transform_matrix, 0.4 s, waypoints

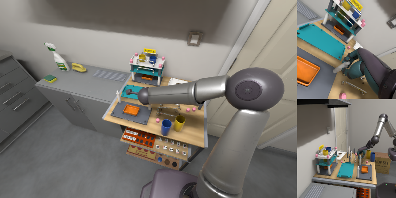R 490 303 945, 11 1 -99, 99 -1 11, 8, tips 16 34 124, 25 61 127, 5 52 124, -10 43 56, -22 42 51. Base. Camera 17 177 1517, 64 19 -75, 28 -96 0
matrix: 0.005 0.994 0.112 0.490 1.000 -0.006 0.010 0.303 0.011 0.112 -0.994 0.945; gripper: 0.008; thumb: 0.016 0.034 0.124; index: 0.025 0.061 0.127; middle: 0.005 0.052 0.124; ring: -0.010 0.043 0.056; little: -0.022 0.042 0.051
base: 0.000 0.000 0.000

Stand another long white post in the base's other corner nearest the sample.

matrix: 0.013 0.994 0.105 0.488 1.000 -0.014 0.007 0.302 0.008 0.105 -0.994 0.938; gripper: 0.000; thumb: 0.013 0.049 0.119; index: 0.020 0.041 0.120; middle: 0.006 0.051 0.124
